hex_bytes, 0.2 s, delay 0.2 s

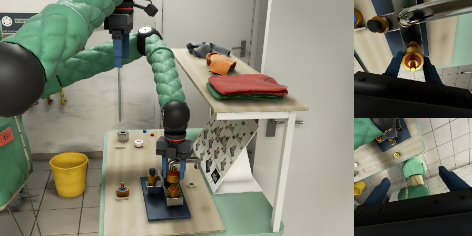R -144 217 1053, 0 100 0, -3 0 -100, 110. L 8 610 1125, 0 100 1, 97 1 -25, 45. Camera 1593, 1 35 94, 100 -3 0

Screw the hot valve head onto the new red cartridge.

7FA7FF7FE8008008000007FA7FE803800800800A8F
